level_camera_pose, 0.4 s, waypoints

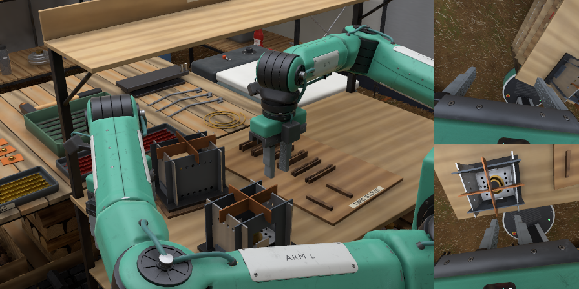R 106 594 1009, -1 100 -1, 79 1 62, 30. L -173 594 823, 0 100 0, 58 0 81, 110. Base. Camera 820, -1 47 88, 100 2 0
R527649502499600499579501562030 L457649456500600500558500581110 B500500500

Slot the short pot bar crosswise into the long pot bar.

R528647502500600499579501562030
